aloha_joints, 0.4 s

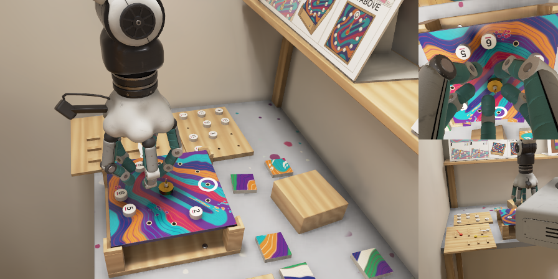R joints 46 20 133 0 26 -19, 321 -266 125, 0 0 -100, 89 -45 0, 32, tips 0 -25 147, 23 -7 147, 14 19 146, -14 19 146, -23 -8 147. Torso joints 787. Base. Camera -54 -497 510, 77 25 -59, 35 -94 5
[0.795, 0.356, 2.328, 0.000, 0.454, -0.333, 0.21, 0.000, -0.025, 0.147, 0.023, -0.007, 0.147, 0.014, 0.019, 0.146, -0.014, 0.019, 0.146, -0.023, -0.008, 0.147, 0.787, 0.000, 0.000, 0.000]

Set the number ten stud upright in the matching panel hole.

[0.638, 0.572, 2.025, 0.001, 0.549, -0.185, 0.20, 0.000, -0.025, 0.147, 0.022, -0.007, 0.146, 0.014, 0.019, 0.146, -0.014, 0.020, 0.146, -0.024, -0.008, 0.147, 0.787, 0.000, 0.000, 0.000]
